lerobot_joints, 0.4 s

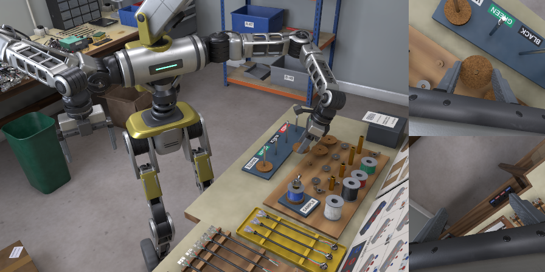R joints -13 127 21 118 -55 77 -145, 352 -305 291, 0 0 -100, 0 100 0, 110. L joints 87 72 -104 88 -69 83 -118, 374 379 86, -26 -30 -92, -76 64 0, 54. Torso joints 421. Base. Camera 1229 -304 868, -77 29 -56, 39 92 -7
{"right_j1.pos": -13.2, "right_j2.pos": 127.4, "right_j3.pos": 20.9, "right_j4.pos": 117.6, "right_j5.pos": -55.5, "right_j6.pos": 77.4, "right_j7.pos": -144.9, "right_grip.pos": 100, "left_j1.pos": 86.5, "left_j2.pos": 72.3, "left_j3.pos": -103.9, "left_j4.pos": 88.3, "left_j5.pos": -69.0, "left_j6.pos": 83.3, "left_j7.pos": -118.5, "left_grip.pos": 49, "t1.pos": 420.5, "forward.pos": 0.0, "left.pos": 0.0, "turn_left.pos": 0.0}

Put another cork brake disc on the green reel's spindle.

{"right_j1.pos": -13.2, "right_j2.pos": 127.4, "right_j3.pos": 20.9, "right_j4.pos": 117.6, "right_j5.pos": -55.5, "right_j6.pos": 77.4, "right_j7.pos": -144.9, "right_grip.pos": 100, "left_j1.pos": 89.7, "left_j2.pos": 82.6, "left_j3.pos": -101.2, "left_j4.pos": 110.7, "left_j5.pos": -70.7, "left_j6.pos": 84.9, "left_j7.pos": -104.9, "left_grip.pos": 40, "t1.pos": 420.5, "forward.pos": 0.1, "left.pos": 0.0, "turn_left.pos": 0.0}
